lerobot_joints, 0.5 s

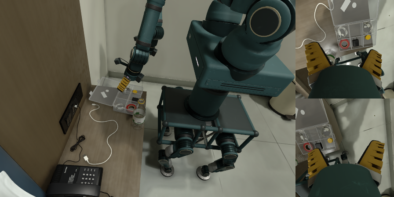R joints 35 69 3 123 -164 42 -42, 390 -268 199, 31 -6 -95, -18 -98 0, 87. L joints -49 94 -35 108 144 27 56, 447 -21 204, 25 -13 -96, -44 -90 1, 87. Torso joints 54. Camera 384 651 788, -6 -71 -71, -99 -4 12
{"right_j1.pos": 35.0, "right_j2.pos": 69.2, "right_j3.pos": 2.8, "right_j4.pos": 123.1, "right_j5.pos": -163.9, "right_j6.pos": 41.9, "right_j7.pos": -42.2, "right_grip.pos": 99, "left_j1.pos": -49.0, "left_j2.pos": 93.7, "left_j3.pos": -34.7, "left_j4.pos": 108.2, "left_j5.pos": 143.7, "left_j6.pos": 27.2, "left_j7.pos": 55.8, "left_grip.pos": 100, "t1.pos": 54.0}

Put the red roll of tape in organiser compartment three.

{"right_j1.pos": 35.0, "right_j2.pos": 69.2, "right_j3.pos": 2.8, "right_j4.pos": 123.2, "right_j5.pos": -163.9, "right_j6.pos": 41.9, "right_j7.pos": -42.1, "right_grip.pos": 99, "left_j1.pos": -51.4, "left_j2.pos": 93.2, "left_j3.pos": -37.2, "left_j4.pos": 111.0, "left_j5.pos": 145.0, "left_j6.pos": 32.2, "left_j7.pos": 52.5, "left_grip.pos": 100, "t1.pos": 54.0}
